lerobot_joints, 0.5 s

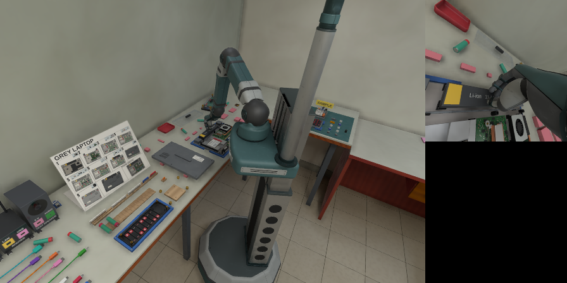R joints 68 60 110 -28 -8, 268 -484 848, -6 -6 -100, 47 -88 3, 11, tips 15 33 124, 24 60 125, 6 59 126. Torso joints 772. Base. Camera 227 907 1737, 0 -81 -58, -100 -5 5
{"j1.pos": 67.9, "j2.pos": 59.7, "j3.pos": 110.1, "j4.pos": -28.4, "j5.pos": -7.7, "grip.pos": 12, "thumb_x.pos": 14.8, "thumb_y.pos": 33.4, "thumb_z.pos": 124.1, "index_x.pos": 23.6, "index_y.pos": 59.7, "index_z.pos": 125.3, "middle_x.pos": 6.5, "middle_y.pos": 59.4, "middle_z.pos": 125.6, "t1.pos": 772.0, "forward.pos": 0.0, "left.pos": 0.0, "turn_left.pos": 0.0}

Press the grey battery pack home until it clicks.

{"j1.pos": 67.9, "j2.pos": 58.8, "j3.pos": 111.1, "j4.pos": -28.3, "j5.pos": -8.0, "grip.pos": 13, "thumb_x.pos": 15.5, "thumb_y.pos": 32.0, "thumb_z.pos": 125.1, "index_x.pos": 24.4, "index_y.pos": 61.4, "index_z.pos": 125.3, "middle_x.pos": 6.5, "middle_y.pos": 61.4, "middle_z.pos": 125.6, "t1.pos": 769.9, "forward.pos": 0.1, "left.pos": 0.0, "turn_left.pos": 0.0}
